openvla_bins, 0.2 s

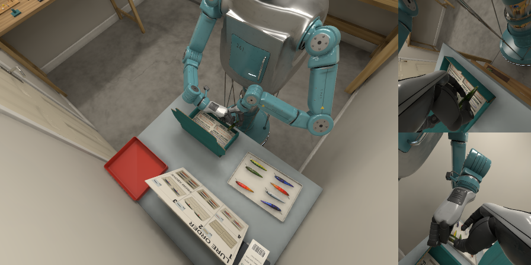R 139 -52 937, 50 56 66, 66 24 -71, 13, tips 15 26 125, 15 67 126, 6 43 75. L 177 -35 981, 7 84 54, 69 35 -63, 4, tips 17 -33 106, 18 -60 108, 6 -45 65. Base. Camera 1005, -11 -40 -91

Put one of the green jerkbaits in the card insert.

136 137 137 130 128 126 36 128 128 128 128 128 128 128 128 128 128 128 128 128 128 128 0 128 128 128 128 128 128 128 128 128 128 128 128
